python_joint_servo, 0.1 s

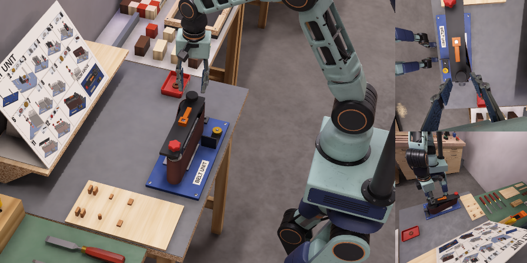R joints -1 25 -17 102 9 54 58, 498 -106 200, 0 0 -100, 98 21 0, 54. Torso joints 404. Base. Camera 96 1234 1400, 19 -68 -71, -95 -30 3
arm.servo_j([-0.016, 0.438, -0.300, 1.787, 0.154, 0.943, 1.015])
arm.gripper.move(0.054)
torso.move(0.404)
base.move(0.000, 0.000, 0.000)

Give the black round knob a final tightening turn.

arm.servo_j([0.005, 0.447, -0.284, 1.784, 0.148, 0.935, 0.933])
